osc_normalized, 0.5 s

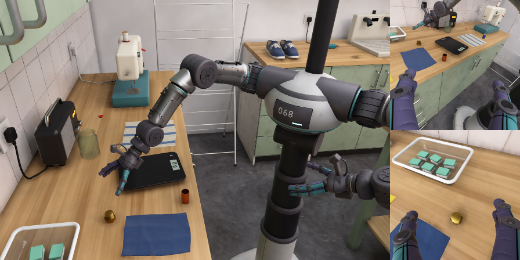R 534 -319 127, 74 -20 -64, -26 -97 0, 83, tips 0 -50 96, 8 49 97, -8 49 97. L 331 120 235, -4 -93 -36, -99 0 10, 83, tips 0 50 96, 8 -49 97, -8 -49 97. Camera 898 252 671, -68 -53 -51, -61 79 0

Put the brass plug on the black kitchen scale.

[0.000, -0.003, -0.268, 0.000, 0.000, 0.000, -1.00, 0.000, 0.000, 0.000, 0.000, 0.000, 0.000, 0.000, 0.000, 0.000, 0.002, 0.005, -0.264, 0.000, 0.000, 0.000, -1.00, 0.000, 0.000, 0.000, 0.000, 0.000, 0.000, 0.000, 0.000, 0.000]
